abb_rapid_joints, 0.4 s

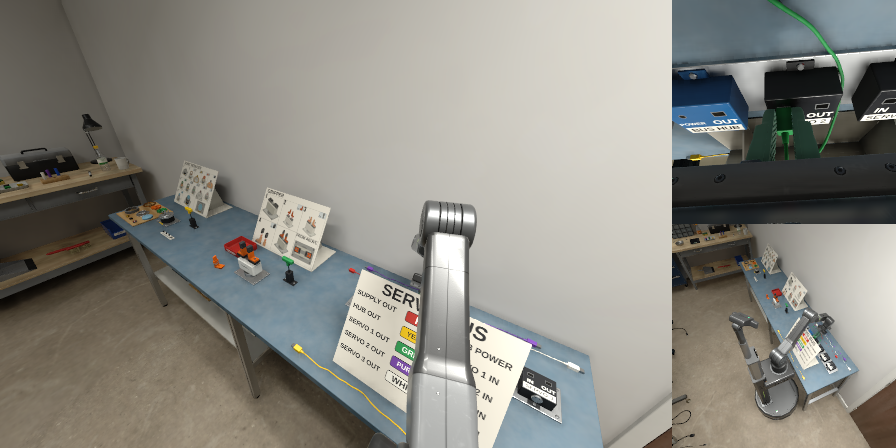R joints -20 66 56 12 92 -163, 559 166 64, -58 1 -81, -1 -100 0, 15. Torso joints 538. Base. Camera -95 53 755, 71 50 -50, 58 -82 0
MoveAbsJ [-20.2,65.9,55.8,12.0,91.9,-162.5], vmax, fine, tool0;
g_MoveTo 14.7;
Set_torso [537.8];
Set_base [0.0,0.0,0.0];

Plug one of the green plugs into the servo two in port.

MoveAbsJ [-20.3,66.7,56.1,12.0,90.6,-162.7], vmax, fine, tool0;
g_MoveTo 0.0;
